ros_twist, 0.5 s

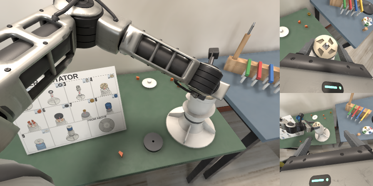R 420 -291 490, 59 49 -65, 64 -77 0, 110. L 541 -46 248, 72 -21 -66, -28 -96 0, 76. Base. Head 23 45. Camera 115 32 583, 65 28 -71, 40 -92 0

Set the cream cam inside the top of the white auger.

right_twist: {linear: {x: 0.000, y: 0.000, z: 0.000}, angular: {x: 0.00, y: 0.00, z: 0.00}}
right_gripper: {position: 0.110}
left_twist: {linear: {x: 0.001, y: 0.000, z: -0.002}, angular: {x: 0.00, y: 0.00, z: 0.00}}
left_gripper: {position: 0.090}
cmd_vel: {linear: {x: 0.000, y: 0.000}, angular: {z: 0.000}}
head: {pan: 0.00, tilt: 0.00}
